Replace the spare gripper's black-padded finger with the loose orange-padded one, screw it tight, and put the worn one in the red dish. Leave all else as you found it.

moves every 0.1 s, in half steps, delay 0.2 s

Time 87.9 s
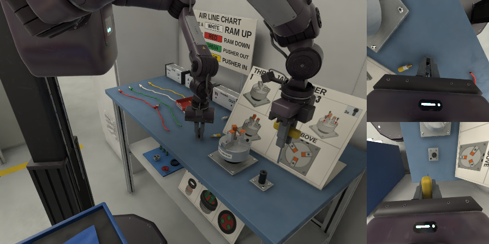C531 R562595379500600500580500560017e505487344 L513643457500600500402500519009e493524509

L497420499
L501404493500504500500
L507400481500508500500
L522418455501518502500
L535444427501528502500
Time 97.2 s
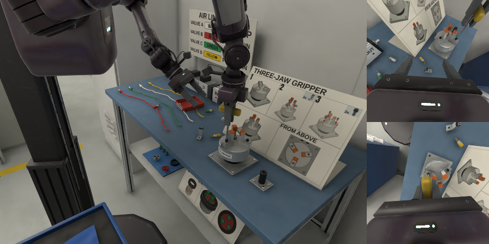C531 R534603419500600500549500587017e509489363 L514605463569566468459500409080e443523550

R497502497499582498500
R497502497500600500500
R498502495501604502500
R498502495501604502500
R497502497500604500500
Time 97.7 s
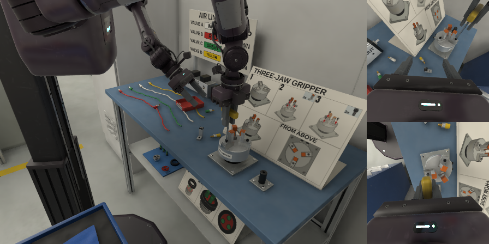C531 R534604419501600500594500533017e511496359 L514605463569566468459500409080e443523550

R497502497499604498500
R497502497500602500500e502526490
R498502496502602499500
R498502496500604500500
R498502496500604500500
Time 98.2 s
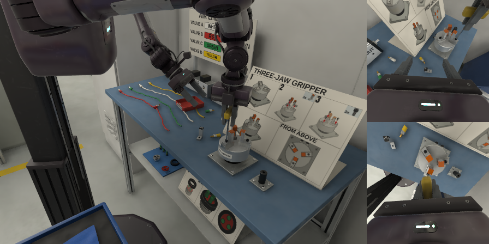C531 R534604419500600500580500441017e511503356 L514605463569566468459500409080e443523550

R498502496500604500500e501510497
R498502496500604500500e501500502
R497502497499604498500
R497502497499602498500e501506502 Le502502499
R498502496500602500500e501502502
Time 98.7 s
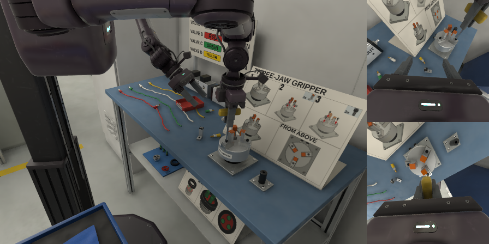C531 R533604419500600500495500400017e511507354 L514605463569565468459500409080e443523550

R498502496500604500500e501498502
R498502496500604500500
R498502496500602500500e501500502
R498502496500602500500
R498502496498602501500e502498505
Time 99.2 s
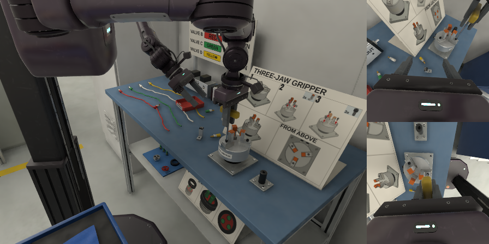C531 R534604419500600501414500449017e511507354 L514604463569565468459500409080e442523550

R498502495498602501500e501500506
R498502495500602500500e499502503
R498502495499604498500e501502502
R498502495498602501500e501498508
R498500495498594501500e501498508
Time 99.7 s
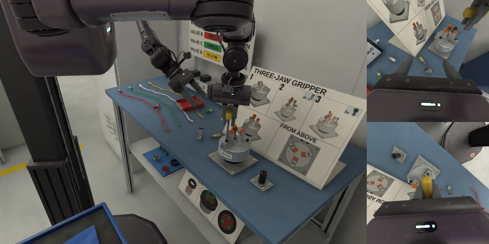C531 R534604419500600501406500534017e511507354 L514604463569565468459500409080e443523550

R497494497498556501500
R497486497500506500500
R497486497500454500500
R497492497500416500500
R497498499500400500500e500474515
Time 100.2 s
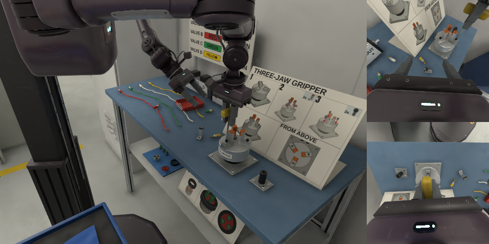C531 R534603419500600500425500566017e511506354 L514605463569566468459500409080e443523550

R497498499500396500500
R499498498500396500500
R499498498500398500500
R497498497500398500500
R497498497502398499500
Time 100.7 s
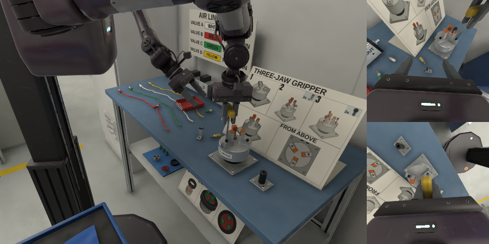C531 R534603419500600500403500475017e511499357 L514605463569566468459500409080e443523550

R497498497502396499500
R498498496500396500500e496472520
R499498498499398498500
R497498499500398500500
R497498497500396500500e499490512
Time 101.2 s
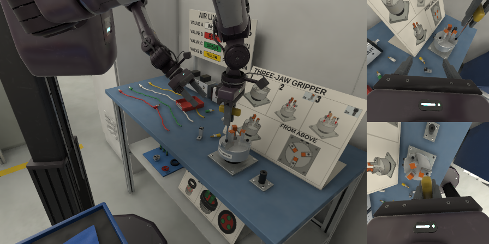C531 R534603419500600500467500405017e510492361 L514605463569566468459500409080e442523550

R498498496500396500500e502506499
R498500496500398500500
R498500496500398500500e500500504
R499498498500396500500e501504497
R497498499500396500500e501502502
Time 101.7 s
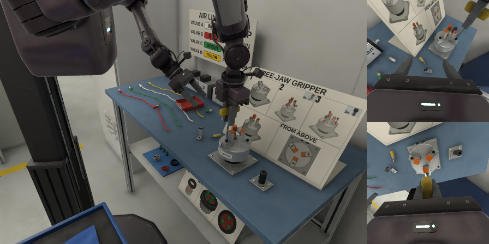C531 R534603419500600499561500421017e509490362 L514605462569566468459500409080e443523550

R498498496500398500500e501502502
R498498496500396500500e501502502
R498498496500396500500e500500500
R497498499500398500500e500498504
R497500499500398500500e501504502
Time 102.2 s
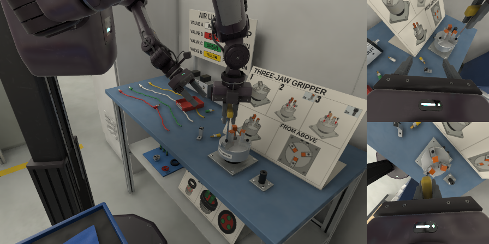C531 R534602419501600499600500508017e509490362 L514605463569566468459500409080e442523550

R497498499500396500500
R498498496500396500500
R499498498500402500500
R497498499500430500500
R497498497500460500500
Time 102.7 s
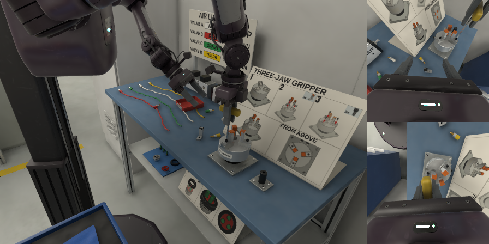C531 R534603419501600500557500582017e509487363 L514605463569566468459500409080e442523550

R498500496500482500500
R498498496500494500500
hold
R497498499
hold
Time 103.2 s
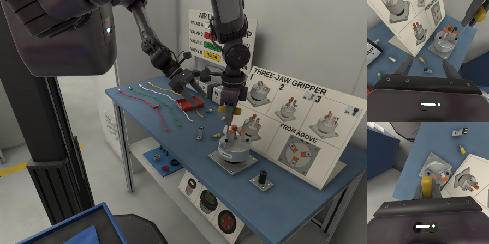C531 R534602419501600500532500595017e508485366 L514605463569566468459500409080e442523550

R497502499
R497504499
R497508499
R498510496500508500500
R498506496500544500500
R498502496500584500500
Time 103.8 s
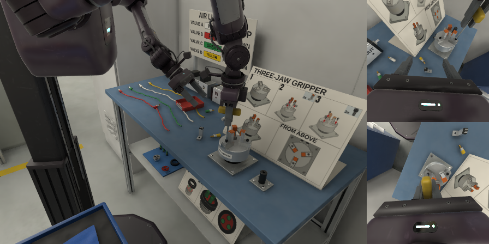C531 R534604419501600500532500595017e508485366 L514605463569566468459500409080e442523550

R498502496500602500500
R498502496503606501500
R498502496502606499500
R497502497500606500500
R498502496500606500500
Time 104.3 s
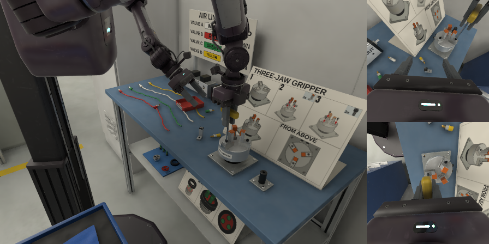C531 R534604419500600500592500540017e510494361 L514605463569566468459500409080e442523550

R498502496502606499500
R498502496502606499500
R498502496500606500500
R498502496500606500500
R498502496500606500500
